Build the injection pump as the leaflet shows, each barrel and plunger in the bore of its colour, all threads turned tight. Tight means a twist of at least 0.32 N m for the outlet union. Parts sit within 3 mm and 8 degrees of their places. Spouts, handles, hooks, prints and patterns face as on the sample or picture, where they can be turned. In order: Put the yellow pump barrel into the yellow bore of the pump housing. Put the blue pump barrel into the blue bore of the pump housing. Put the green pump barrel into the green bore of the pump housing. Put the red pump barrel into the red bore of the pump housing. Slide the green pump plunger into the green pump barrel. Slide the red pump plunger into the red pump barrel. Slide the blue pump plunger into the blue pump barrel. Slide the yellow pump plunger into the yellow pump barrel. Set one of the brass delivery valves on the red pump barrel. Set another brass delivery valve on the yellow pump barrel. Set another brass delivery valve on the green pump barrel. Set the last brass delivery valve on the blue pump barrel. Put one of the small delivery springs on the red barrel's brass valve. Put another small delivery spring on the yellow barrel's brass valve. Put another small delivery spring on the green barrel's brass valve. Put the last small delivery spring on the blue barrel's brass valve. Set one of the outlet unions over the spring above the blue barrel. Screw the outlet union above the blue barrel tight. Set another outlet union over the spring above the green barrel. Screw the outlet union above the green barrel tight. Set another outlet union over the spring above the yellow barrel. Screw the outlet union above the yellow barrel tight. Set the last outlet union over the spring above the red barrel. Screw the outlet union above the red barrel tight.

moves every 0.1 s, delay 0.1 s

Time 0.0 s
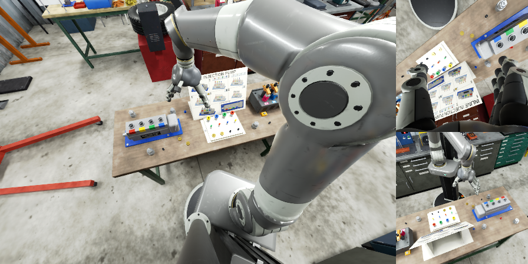C560 R490615361500600500406500534152t500408676i530590678m500590678r470590678e541523279

hold
Ri500503499r500503499
Ri500513494r500513494
Ri500520490r500520490
Ri500528482r500528482
Ri500522485r500522485
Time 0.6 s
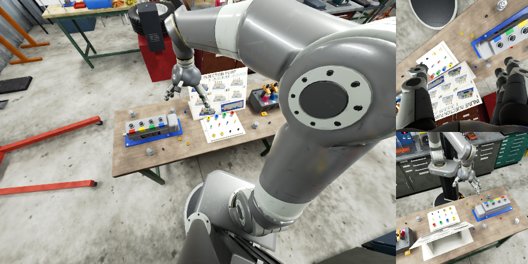C560 R490615361500600500406500534152t500408676i530605672m500590678r470605672e541523279

Ri500515489r500515489
Ri500508494r500508494
hold
hold
B500500502
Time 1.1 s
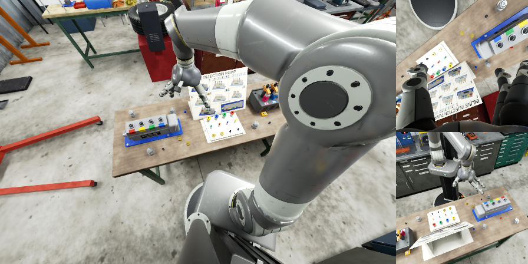C560 R490615361500600500406500534152t500407676i530624657m500590678r470624657e541523279

B500500507
B500500515
B500500523
B500500531
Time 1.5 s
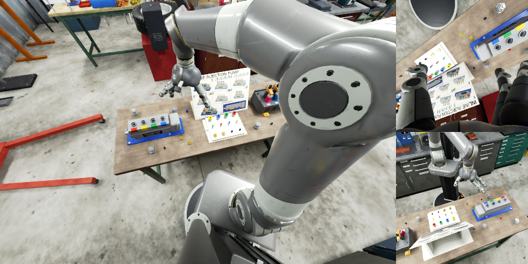C560 R490615361500600500406500534152t500407676i530625657m500590678r470625657e542523279

R499500499 B500500537
B500500544
B500500550
B500500556
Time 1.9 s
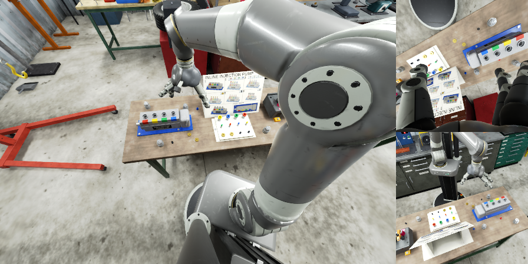C560 R490615361500600500406500534152t500407676i530625657m500590678r470625657e542523279

B500500561
B500500565
R499500500 B500500569
B500500573
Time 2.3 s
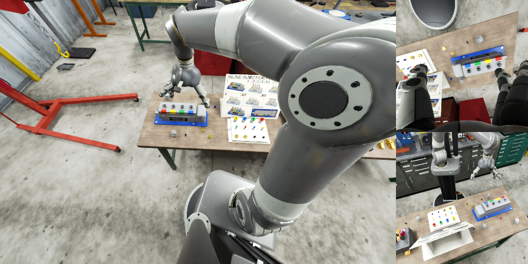C560 R490615361500600500406500534152t500407676i530625657m500590678r470625657e542523279

B500500576
B500500579
B500500581
B500500582
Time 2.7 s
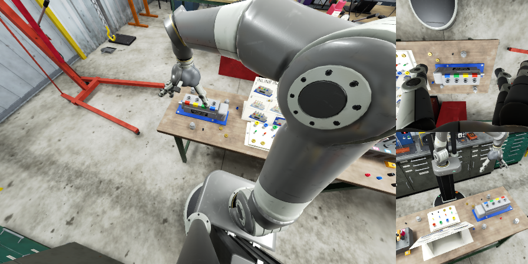C560 R490615361500600500406500534152t500407676i530625657m500590678r470625657e542523280

B500500582
B500500582
B500500581
B500500579
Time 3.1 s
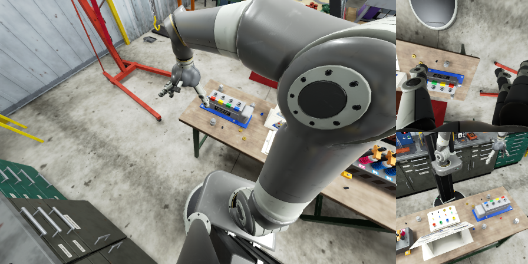C560 R490615361500600500406500534152t500407676i530625657m500590678r470625657e542523280

B500500577
B500500573
B500500569
B500500565
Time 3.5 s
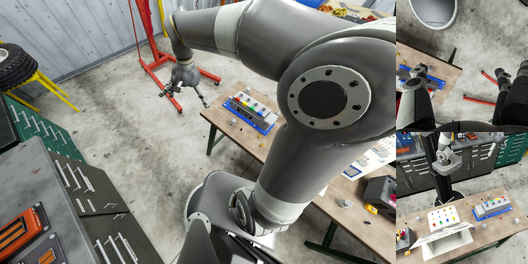C560 R490615361500600500406500534152t500407676i530625657m500590678r470625657e542523280

B500500561
B500500555
B500500549
R501499500 B500500543
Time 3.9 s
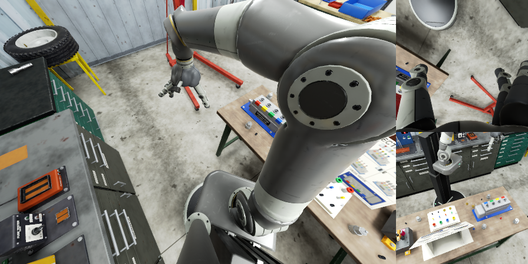C560 R490615361500600500406500534152t500407676i530625657m500590678r470625657e542523280

B500500536
R501500500 B500500529
B500500522
R501500500 B500500515
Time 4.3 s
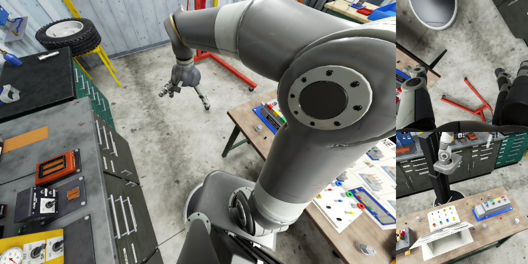C560 R490615361500600500406500534152t500407676i530625657m500590678r470625657e542523280

R502500500 B500500508
B503500497
B509500483
B518499466
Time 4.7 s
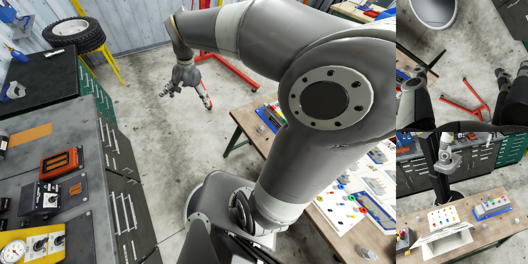C560 R491615361500600500406500534152t500407676i530625657m500590678r470625657e541523279

R502500503 B526499451
R503500503 B532498441
B535498435
B536498434
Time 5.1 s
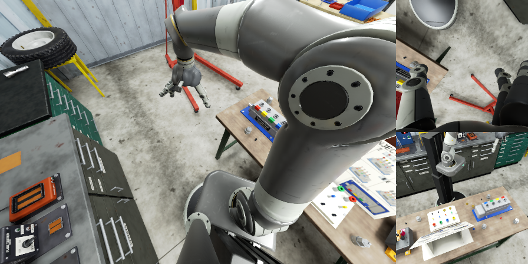C560 R491615361500600500406500534152t500407676i530625657m500590678r470625657e540523277

B534498437
B530498443
B525499454
B517499469
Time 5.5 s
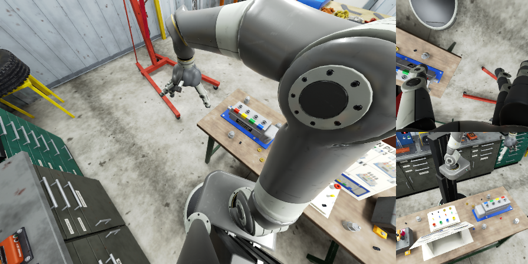C560 R491615361500600500406500534152t500407676i530625657m500590678r470625657e540523278

B508500485
R497499497
hold
hold
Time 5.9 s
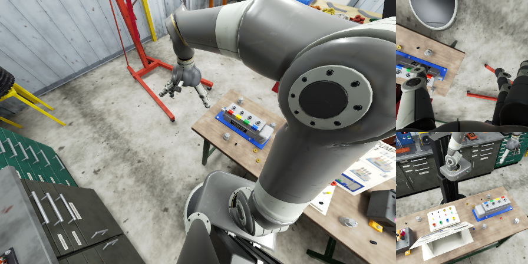C560 R490615361500600500406500534152t500407676i530625657m500590678r470625657e541523280

hold
hold
hold
R502495499t500506500m500494500
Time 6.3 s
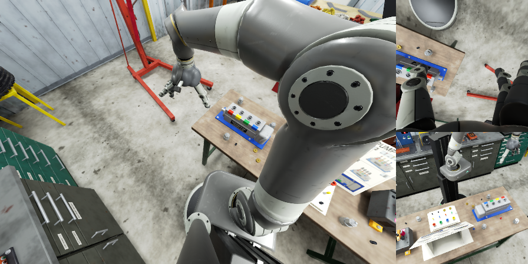C560 R490615361500600500406500534152t500407676i530625657m500590678r470625657e541523279

R505490498500501500500t500512500m500488500
R515487495500503500500t500511500m500489500
R526489491500503500500t500510499m500490499
R536494487500503501500t500508499m500489499
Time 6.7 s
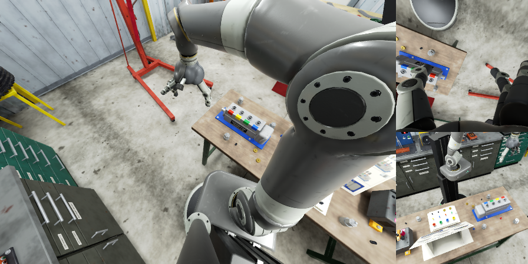C560 R495611359500600500407500537136t500418676i530625657m500578679r470625657e542522276

R541499484500503501500t500507500m500489500
R544504484t500506500m500488500
R545508484500502499500t500507500m500487500
R545511484t500507500m500488500
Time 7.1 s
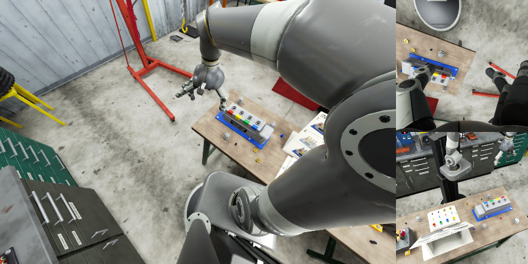C560 R513611353499600501408499540115t500426676i530625657m500565678r470625657e546519263

R544512484499502500500t500508499m500488500
R544513484t500508499m500488500
R544514484500502499500t500509500m500488500
R544514484500502499500t500509500m500488500
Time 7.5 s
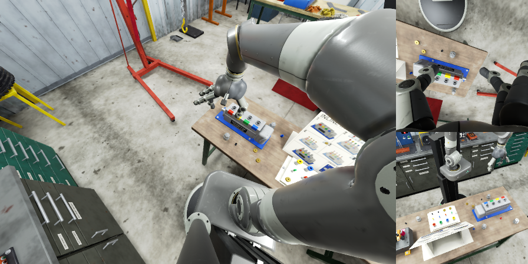C560 R533617346499600501409498542092t500435676i530625657m500550678r470625657e547518253

R544514484500502500500t500510500m500488500
R544515484500502500500t500510500m500488500
R544515484499502499500t500510500m500488500
R543514485499502499500t500511500m500495500
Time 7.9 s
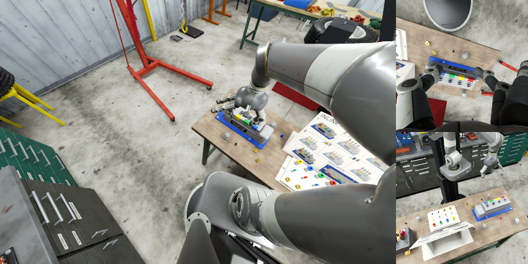C560 R553624339498600501411498545068t500445676i530625657m500537678r470625657e548518247

R544514485500502499500t500512500m500495500
R544514484500502499500t500512500
R544514483500502500500t500512500
R543515484500502500500t500512500
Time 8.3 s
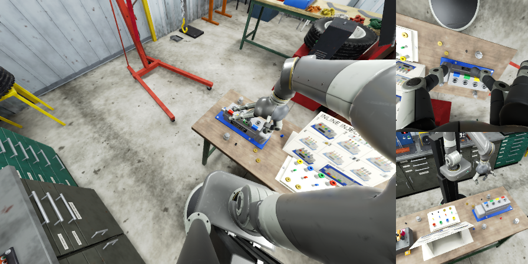C560 R572630332498600501412498548049t500458676i530625657m500530678r470625657e548518246

R543515485500502499500t500506498i500498501m500488497r500498501
R544514485500503499500t500503500i500499500m500499500r500499500
R544514484t500506499i500499500m500493498r500499500
R544515484500502499500t500503501i500502499m500506502r500502499
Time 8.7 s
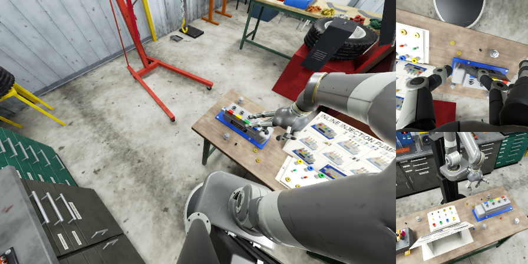C560 R592637325498600501414497551036t500466675i530623658m500525677r470623658e551518249

R544514484500503499500m500504501
R543514484
R543515484500502499500m500502500
R544516485
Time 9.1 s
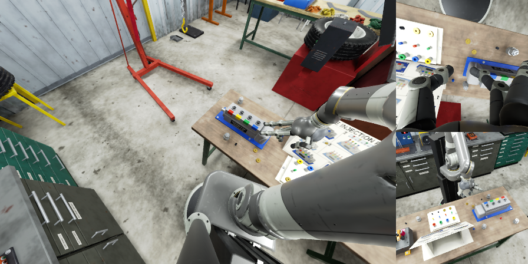C560 R611643318498600501415497553037t500468676i530625657m500529678r470625657e556519257

R544516485500502499500
R543517484500502500500
R542518485500502500500
R540521486500502499500
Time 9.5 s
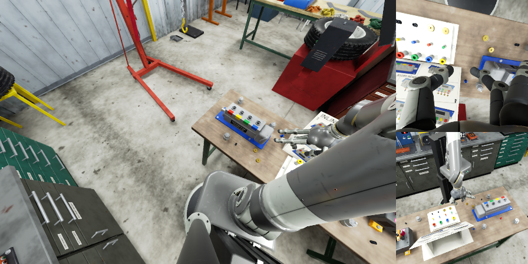C560 R631651311497600501417497556037t500469676i530624658m500529678r470624658e565521267

R537522486500502499500
R531523488500502499500
R524523491
R515519495501501499500
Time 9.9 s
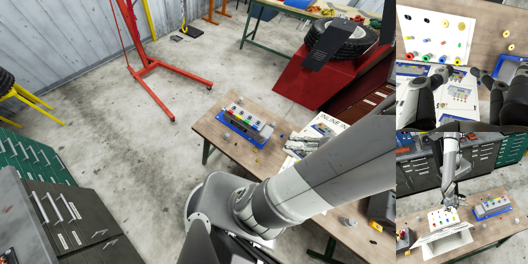C560 R646661306497600501419497558037t500469676i530624658m500529678r470624658e577526277

R506513498
R501506499
hold
hold
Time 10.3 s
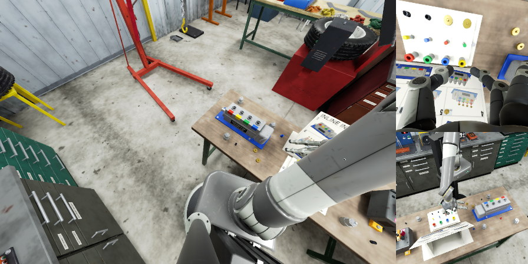C560 R649666305498600502419497559037t500469676i530624658m500529678r470624658e583529280

hold
R500500500
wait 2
R501503502500496500500
R502506504500491500500
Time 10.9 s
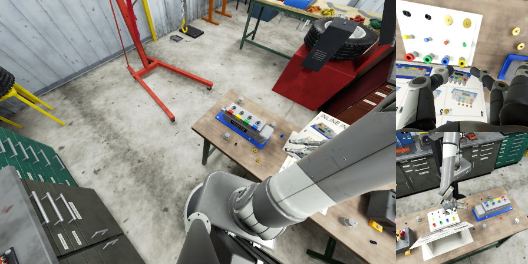C560 R649666305498600502419497558037t500469676i530624658m500529678r470624658e583529280

R503511506500483500500
R503516507500478500500
R503520507500481500500
R503521505500486500500
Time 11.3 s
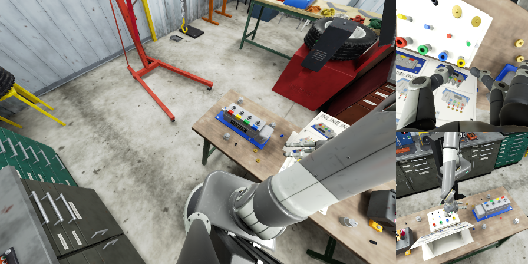C560 R650672308497600501406497535037t500469676i530624658m500529678r470624658e587531282

R502517503500493500500
R501511501
R500505500
hold
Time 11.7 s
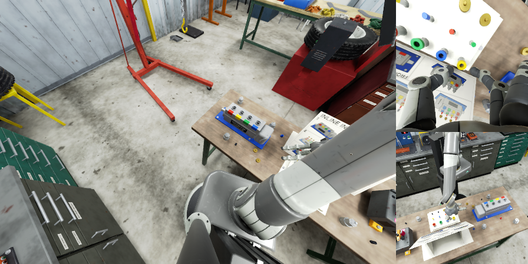C560 R651678309497600500403497526037t500469676i530624658m500529678r470624658e592535284

hold
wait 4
R499504501
R499508501
R500513501
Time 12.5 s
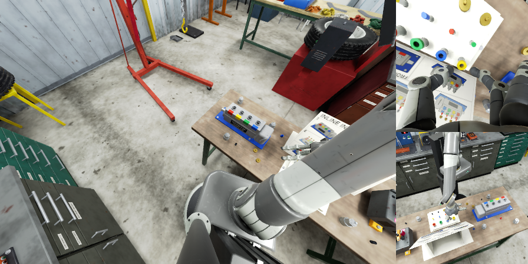C560 R651679309497600501403497526037t500469676i530624658m500529678r470624658e592535285

R500517500t500503500m500497500
R500515500t500504499m500495499
R500509500t500503500m500497500
R500504500t500504499i500500499m500495499r500500499
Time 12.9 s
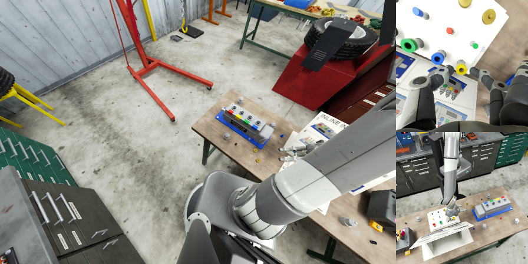C560 R651685309497600501404497526033t500470676i530624658m500527678r470624658e596538287

Rt500501500i500501499m500501500r500501499
Ri500502498m500501500r500502498
Rt500503500i500503497m500498501r500503497
Rt500504500
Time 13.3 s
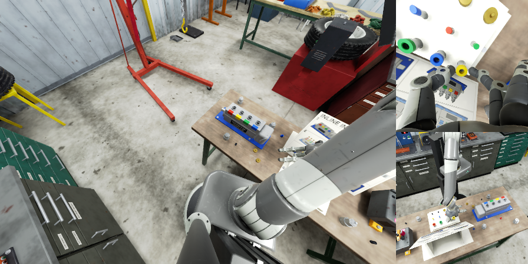C560 R651686309497600501404497526030t500472676i530622659m500526677r470622659e597539287

Rt500504500m500496500
Rt500501500m500499500
Rt500503499i500503497m500495498r500503497
Rt500507498i500499500m500488496r500499500
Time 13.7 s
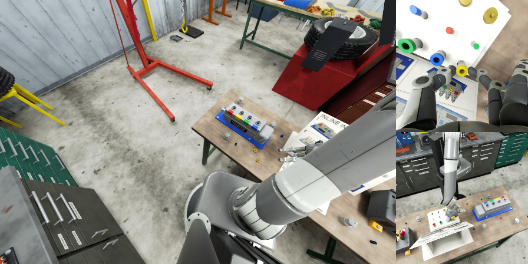C560 R651686309497600501404497526024t500476676i530621660m500523678r470621660e597539287

Rt500511496i500496503m500482493r500496503
Ri500494505m500484494r500494505
Rt500511496i500495504r500495504
Ri500496503r500496503
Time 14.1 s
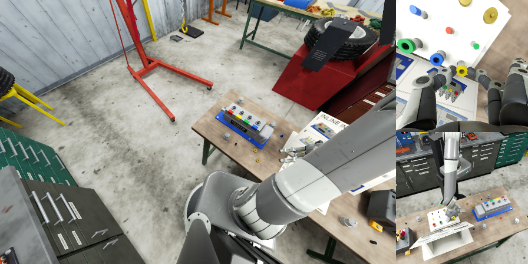C560 R651686309497600501404497526019t500477675i530613667m500520677r470613667e597539287

hold
Ri500497502r500497502
hold
R500498500
R500494500i500499501r500499501
R499487500500499500500
R495477504500497500500
